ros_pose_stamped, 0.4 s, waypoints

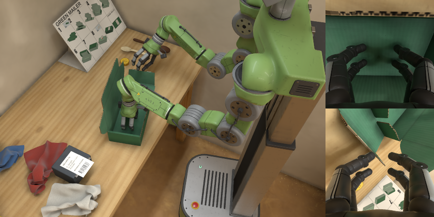R 537 -245 934, 49 46 -74, 40 64 66, 24, tips 21 -16 145, 18 24 146, -18 25 146, -18 -25 146. L 520 28 838, 2 0 -100, -1 100 0, 52, tips 18 34 147, 18 -34 147, -18 -35 147, -18 35 147. Base. Camera 233 900 2113, 9 -61 -79, -98 -18 2
right_pose: {position: {x: 0.5373, y: -0.2450, z: 0.9342}, orientation: {x: 0.287, y: 0.889, z: 0.313, w: 0.172}}
right_gripper: {position: 0.0241}
right_thumb: {thumb_x: 0.0208, thumb_y: -0.0156, thumb_z: 0.1445}
right_index: {index_x: 0.0184, index_y: 0.0245, index_z: 0.1463}
right_middle: {middle_x: -0.0184, middle_y: 0.0247, middle_z: 0.1462}
right_ring: {ring_x: -0.0184, ring_y: -0.0248, ring_z: 0.1461}
left_pose: {position: {x: 0.5204, y: 0.0278, z: 0.8377}, orientation: {x: -0.003, y: 1.000, z: -0.002, w: 0.008}}
left_gripper: {position: 0.0520}
left_thumb: {thumb_x: 0.0183, thumb_y: 0.0341, thumb_z: 0.1468}
left_index: {index_x: 0.0184, index_y: -0.0339, index_z: 0.1465}
left_middle: {middle_x: -0.0184, middle_y: -0.0353, middle_z: 0.1468}
left_ring: {ring_x: -0.0184, ring_y: 0.0345, ring_z: 0.1468}
base: {forward: 0.0000, left: 0.0000, turn_left: 0.000}

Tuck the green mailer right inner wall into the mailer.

right_pose: {position: {x: 0.5407, y: -0.2578, z: 0.9614}, orientation: {x: 0.289, y: 0.886, z: 0.319, w: 0.170}}
right_gripper: {position: 0.0283}
right_thumb: {thumb_x: 0.0202, thumb_y: -0.0203, thumb_z: 0.1457}
right_index: {index_x: 0.0184, index_y: 0.0248, index_z: 0.1462}
right_middle: {middle_x: -0.0184, middle_y: 0.0253, middle_z: 0.1461}
right_ring: {ring_x: -0.0184, ring_y: -0.0253, ring_z: 0.1460}
left_pose: {position: {x: 0.5172, y: 0.0272, z: 0.8213}, orientation: {x: -0.009, y: 1.000, z: 0.000, w: -0.001}}
left_gripper: {position: 0.0604}
left_thumb: {thumb_x: 0.0183, thumb_y: 0.0311, thumb_z: 0.1468}
left_index: {index_x: 0.0184, index_y: -0.0456, index_z: 0.1488}
left_middle: {middle_x: -0.0184, middle_y: -0.0352, middle_z: 0.1467}
left_ring: {ring_x: -0.0184, ring_y: 0.0350, ring_z: 0.1470}
base: {forward: 0.0001, left: -0.0003, turn_left: -0.001}
